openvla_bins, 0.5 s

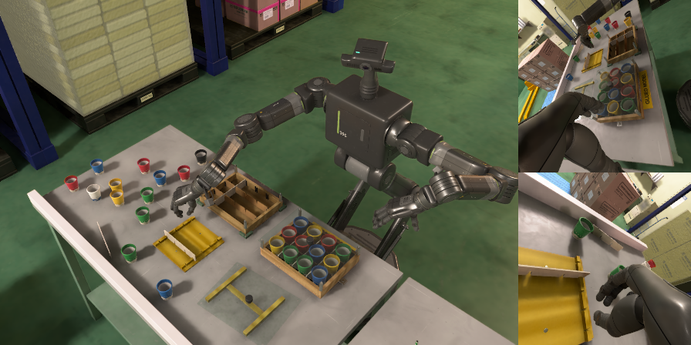R -275 150 1845, -7 65 76, -99 5 -14, 13, tips 15 33 124, 23 61 125, 6 61 125, -10 40 66, -21 39 60. L 420 158 1528, 4 75 66, 95 17 -25, 96, tips 15 12 123, 21 -106 124, 4 -106 125, -13 -107 122, -28 -104 102. Base. Camera 2265, -4 -75 -66

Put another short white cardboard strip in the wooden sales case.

127 128 129 128 128 128 35 128 128 128 128 128 128 128 128 128 128 128 128 128 128 128 127 127 128 128 128 128 255 128 128 128 128 128 128 128 128 128 128 128 128 128 128 128 121 42 161
